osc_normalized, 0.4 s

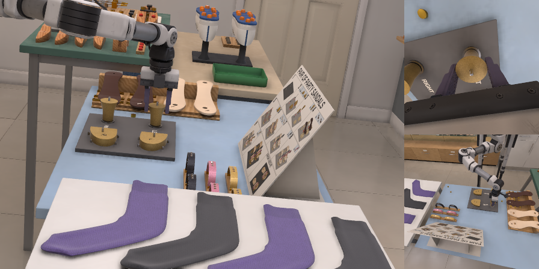R 704 36 70, 1 1 -100, 100 0 1, 51. Base. Camera 703 -1860 687, 7 94 -34, 99 -3 12

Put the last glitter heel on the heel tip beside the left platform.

[-0.001, 0.002, -0.005, 0.000, 0.000, 0.000, -0.19, 0.000, 0.000, 0.000]
